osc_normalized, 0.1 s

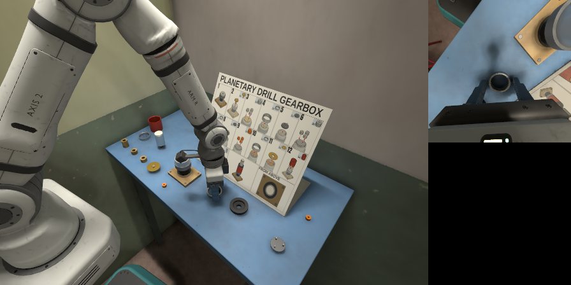R 428 -225 22, 0 0 -100, 79 62 0, 59. Base. Camera 35 -482 593, 66 42 -63, 51 -86 -3

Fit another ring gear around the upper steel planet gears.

[0.001, 0.000, -0.011, 0.000, 0.000, 0.000, -0.07, 0.000, 0.000, 0.000]
